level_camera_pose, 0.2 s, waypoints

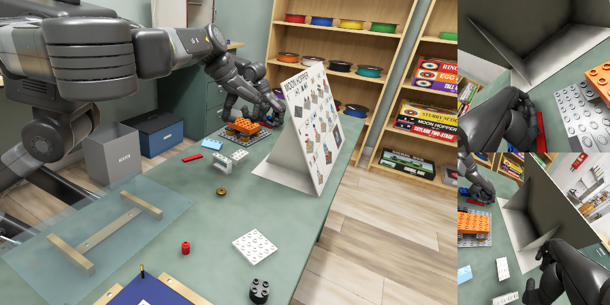R 59 276 658, 1 100 -1, 99 0 17, 24, tips 17 19 106, 16 74 108, 6 43 74, -10 40 66, -22 39 59. L 203 412 972, 0 100 -1, -90 1 44, 0, tips 17 -39 105, 20 -50 106, 7 -44 66, -10 -42 59, -22 -41 54. Base. Camera 1173, 4 49 87, 100 -8 0
R515569414501600499599500517024t500500500i500500500m500500500r500500500l500500500 L551603493500600499410501544000t500500500i500500500m500500500r500500500l500500500 B500500500

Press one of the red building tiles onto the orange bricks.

R515569414500600500599500517024t500500501m500500499l501500499 L553604492500600500410500544000t501496499i500501500m500500499r500499499
